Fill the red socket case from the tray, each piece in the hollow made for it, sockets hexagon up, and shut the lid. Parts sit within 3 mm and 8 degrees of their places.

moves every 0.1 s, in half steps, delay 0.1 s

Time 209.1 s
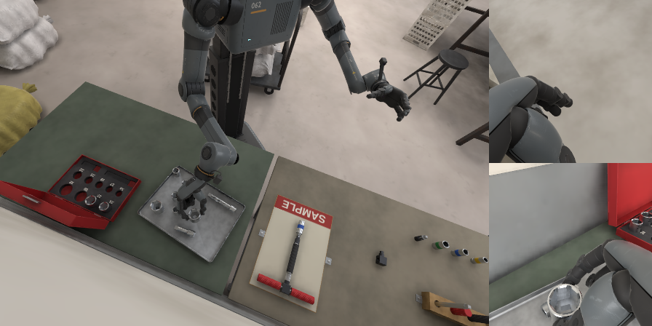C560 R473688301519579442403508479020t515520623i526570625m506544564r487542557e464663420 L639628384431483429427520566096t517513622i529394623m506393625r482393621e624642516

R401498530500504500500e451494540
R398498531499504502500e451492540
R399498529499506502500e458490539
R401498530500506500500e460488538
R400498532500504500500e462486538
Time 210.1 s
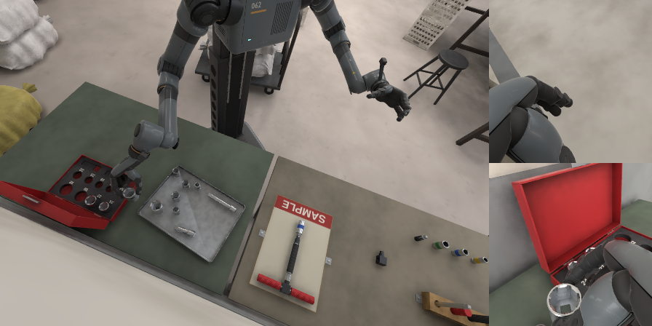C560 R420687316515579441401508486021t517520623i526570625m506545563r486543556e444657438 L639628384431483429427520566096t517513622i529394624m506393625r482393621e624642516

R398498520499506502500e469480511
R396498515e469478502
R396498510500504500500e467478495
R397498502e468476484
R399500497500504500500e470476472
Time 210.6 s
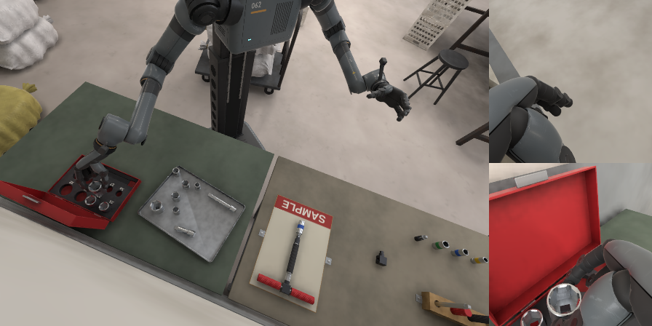C560 R389687320512579440401508490021t517520623i526570625m506545563r486543556e433650439 L639628384431483429427520566096t517513622i529394623m506393625r482393621e624642516

R411514491e478482465
R428532491501504503500e488490462
R457540495
R484538497t502515497
R500522500
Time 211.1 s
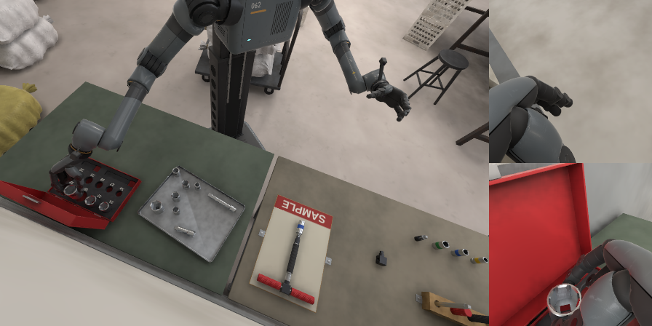C560 R372695318511579440401508492021t517520623i526570625m506545563r486543556e431648431 L638628384431483429427520566096t517513622i529394623m506393625r482393621e624642516

hold
R502498501
hold
hold
R502500501502500496500
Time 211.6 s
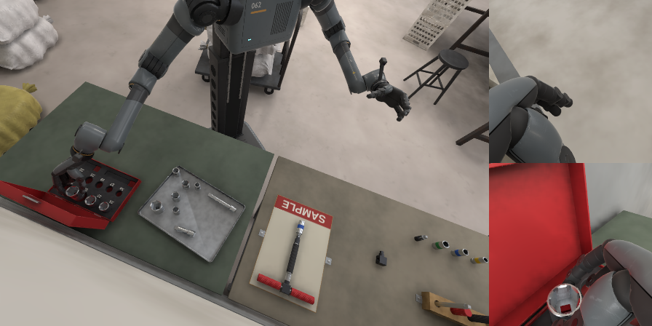C560 R372696318510579440401507493021t516520623i526570625m506545563r486543556e431648430 L639628384431483429427520566096t517513622i529394623m506393625r482393621e624642516

R502502501504500495500
R502504501
R502508501
R500510500
R500510500
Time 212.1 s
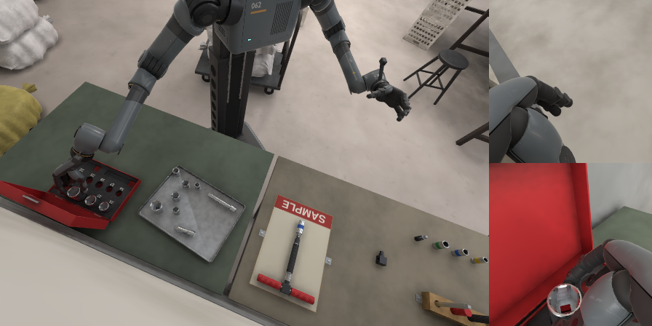C560 R372698317512580441401510493021t516520623i526570625m506545563r486543556e431648429 L639628384431483429427520566096t517513622i529394623m506393625r482393621e624642516

R502510501
R501508503
R499508502
R500508500
R502504501t504515497
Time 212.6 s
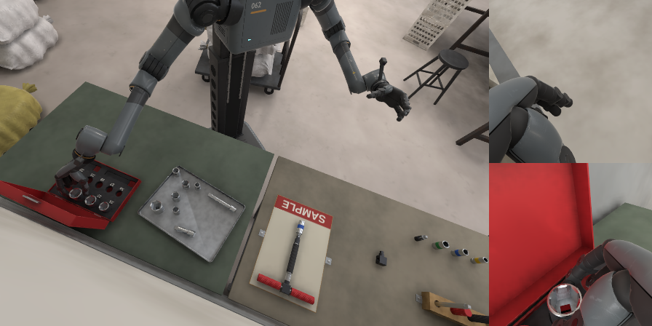C560 R372701317512580441401510493021t516520623i526570625m506545563r486543556e432649428 L639628384431483429427520566096t517513622i529394623m506393625r482393621e624642516

hold
hold
hold
hold
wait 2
R502496501
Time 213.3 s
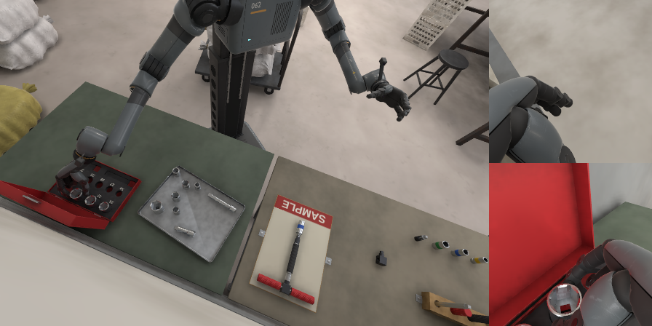C560 R372702318512580441401509493021t516520623i526570625m506545563r486543556e432649428 L639628384431483429427520566096t517513622i529394623m506393625r482393621e624642516

hold
hold
hold
R502502501t502507499i499492498
Rt500499500i500499500
Ri500501500
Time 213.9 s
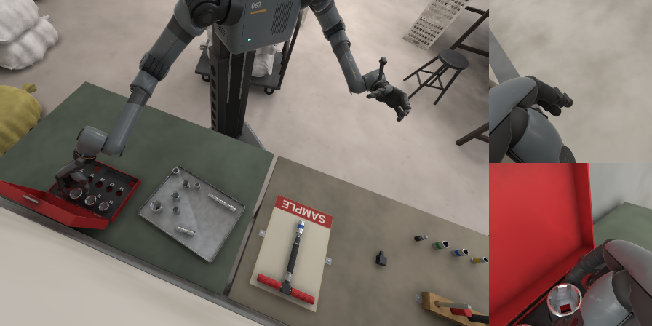C560 R372702318512580441401509493021t516520623i526570625m506545563r486543556e432649428 L639628384431483429427520566096t517513622i529394624m506393625r482393621e624642516

Rt500498500i500501500
R500500500t500498500i500501500
Rt500497500i500502500
Rt500497500i500504500
Rm500500501
R500498500t501500500i500502500m500499505r500499505
R502480501t501495500i501506500m500498507r500497506
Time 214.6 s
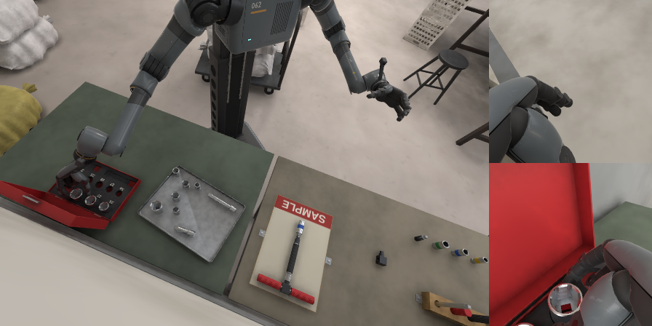C560 R373702317512580441401509493029t516516623i526576625m506545564r486543556e432649428 L639628384431483429427520566096t517513622i529394624m506393625r482393621e624642516

R504458500t501494500i501506500m500499507r500498507
R532456496500502500500m500500506r500499505
R568466492500504500500i500502500m500501504r500500504e513512521
R593480489500506500500i500501500m500501503e525522517
R602492489499506502500e537528509
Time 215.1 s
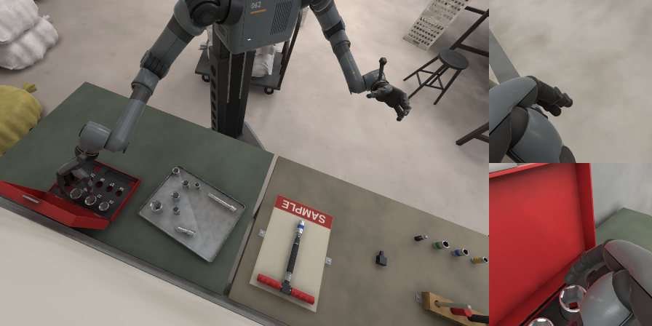C560 R383693316510580441401509495037t517510623i527582625m506544574r487540566e435651432 L639628384431483429427520566096t517513622i529394624m506393625r482393621e624643516

R605498488497506501500m500500501e542530503
R605498488498508499500e543528496
R605500488500508500500e545526491
R606500486500508500500e547524487
R606500486500508500500e546522484
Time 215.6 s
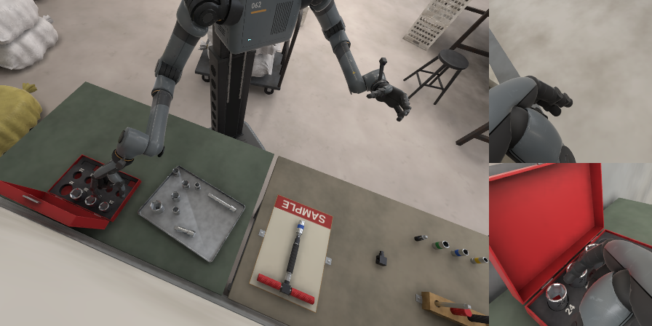C560 R409692314506579440400508502037t517509623i527583625m506544575r487540566e444657432 L639628384431483429427520566096t517513622i529394623m506393625r482393621e624642516

R605500488500508500500e546520483
R598502489500506500500e546516483
R591504490500504500500e542514483
R570510493500504500500e531510487
R546516493
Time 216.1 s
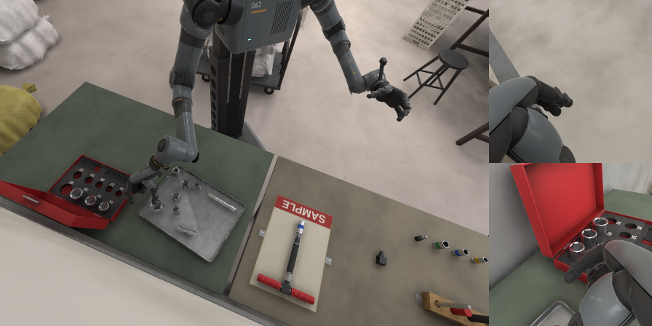C560 R436693311501579439401508509037t517509623i527583625m506544575r487540566e457662428 L639628384431483429427520566096t517513622i529394624m506393625r482393621e624642516

R523512497
R506506500500500500500
hold
hold
R500500500
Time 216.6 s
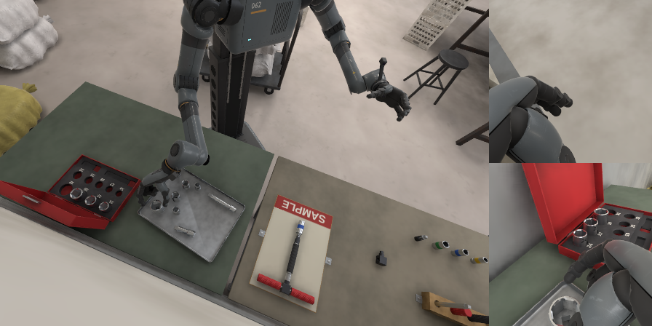C560 R442695310500579439401508510037t517509623i527583625m506544575r487540566e460663426 L639628384431483429427520566096t517513622i529394623m506393625r482393621e624642516

hold
hold
R498502499
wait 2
R500514500t500502500i500498500
R501528503498500499500t500505500i500495500
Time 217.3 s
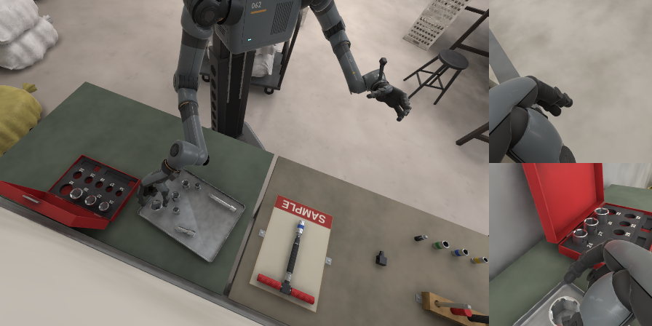C560 R442695310500579439401508510037t517509623i527583625m506544575r487540566e460663426 L639628384431483429427520566096t517513622i529394623m506393625r482393621e624642516

R501532503
R499530502t500504500i500495500
R500518500t500503500i500495500
R500506500t500503500i500495500
Rt500503500i500495500
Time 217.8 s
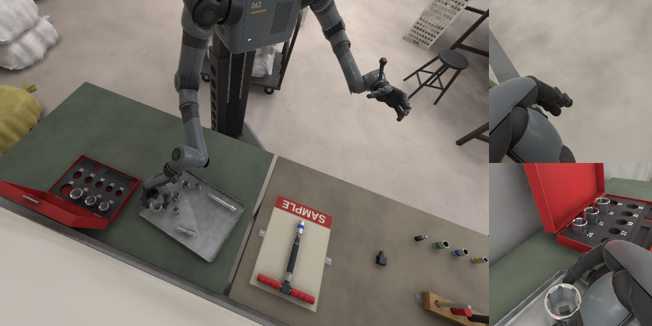C560 R442702310501579439401508510028t517515623i526575625m506544575r487540566e461664427 L639628384431483429427520566096t517513622i529394624m506393625r482393621e624642516

Rt500504500i500495500
Rt500499500i500499500
Rt500505500i500495499m500500499
Rt500511499i499490498m500500497r500500497
Rt501515498i499486496
Rm500500497r500500497
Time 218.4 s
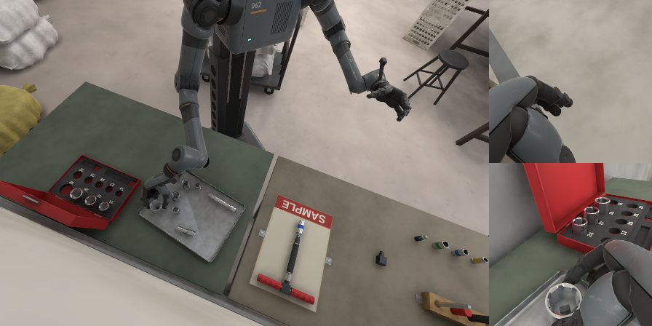C560 R442702310501579439401508510024t517518623i526572625m506544573r487540565e461664427 L639628384431483429427520566096t517513622i529394624m506393625r482393621e624642516

Rt502515497i499484496m500500497r500500497
Rt502515498m500500497r500500497
Rm500500497r500500497
Rt502514498m500500497r500500497
hold
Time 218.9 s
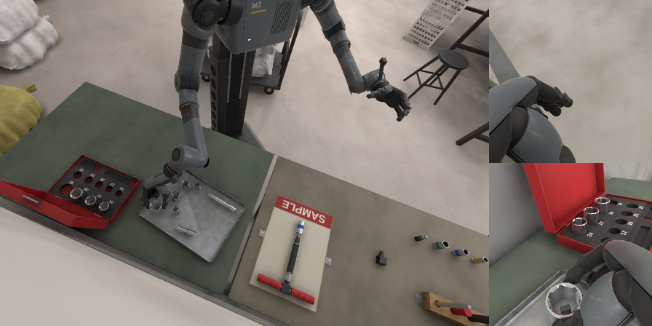C560 R442702310501579439401509510023t516518623i526571625m506544567r487540559e461664427 L639628384431483429427520566096t517513622i529394624m506393625r482393621e624642516

Rm500500497r500501498
R500496500
R500478500
R493460501m500501498r500501499
R465456516
R431466534e462490534
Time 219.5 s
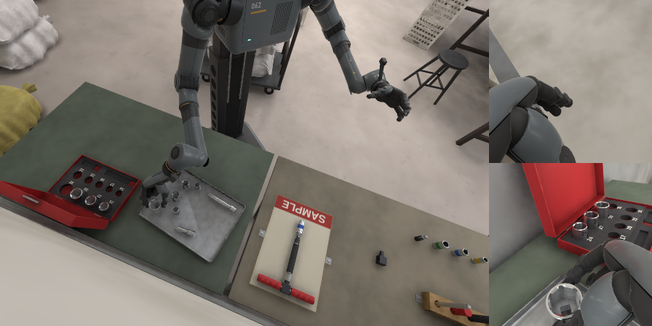C560 R442698310501579439401508510023t516518623i526571625m506544565r487542557e461664427 L639628384431483429427520566096t517513622i529394623m506393625r482393621e624642516

R412478543e456488542
R405490545e459486546
R405496545e462484543
R405496545e463482541
R407498546e466482540
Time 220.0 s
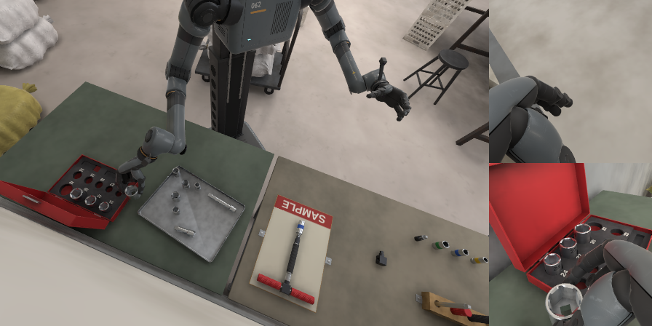C560 R419694321501579439401509510023t515518624i526571625m506545563r487542557e450660438 L638628384431483429427520566096t517513622i529394623m506393625r482393621e624642516

R407498546t504515497r500501499e467480536
R404498542e466478529
R400498536e465476520
R400498527e466476508
R398496516e464476493
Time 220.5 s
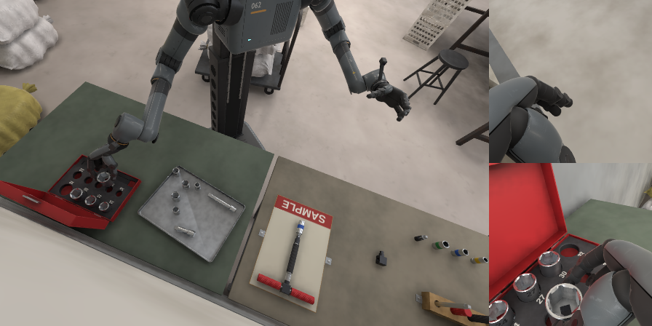C560 R392694332501579438401508509023t516518623i526571625m506545563r486543556e441654447 L639628384431483429427520566096t517513622i529394624m506393625r482393621e624642516

R399498499e461476475
R401498482
R415498464502500501500
R430502455
R452510460
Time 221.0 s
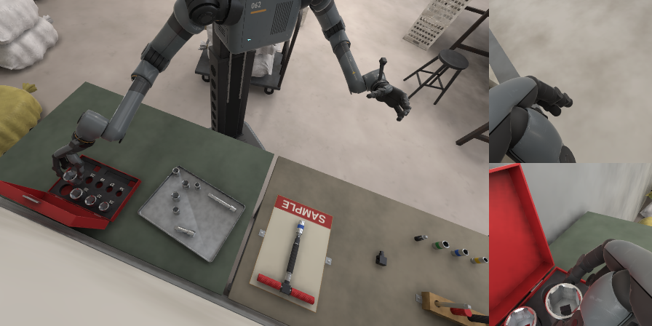C560 R365693330501579439401509509023t516518623i526571625m506545563r486543556e431648438 L638628384431483429427520566096t517513622i529394624m506393625r482393621e624642516

R471516475
R489510489
hold
hold
R502498501
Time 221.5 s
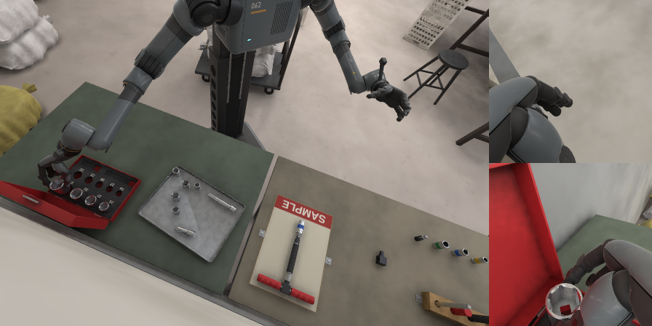C560 R358696323501579439401508509023t516518623i526571625m506545563r486543556e429646428 L639628384431483429427520566096t517513622i529394624m506393625r482393621e624642516

hold
R500500500501500498500
R499502502502500494500t505515498
R501504503
R502506501
